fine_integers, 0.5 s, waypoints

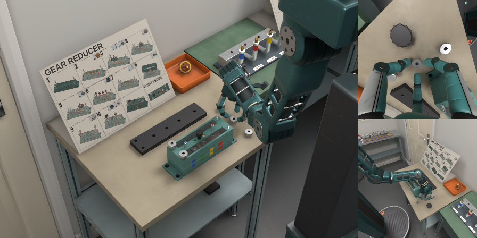R 453 -128 41, -1 0 -100, -56 83 1, 35, tips 0 -26 152, 22 13 153, -22 13 152. Base. Camera -499 666 1243, 61 -36 -71, -52 -85 -1
45276,-12850,4099,9231,-29989,-96,3465,0,-2586,15231,2198,1269,15255,-2221,1282,15214,0,0,0

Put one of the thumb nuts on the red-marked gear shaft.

45257,-12786,3080,9241,-30019,-58,3465,0,-2605,15238,2242,1252,15266,-2226,1343,15226,10,0,2
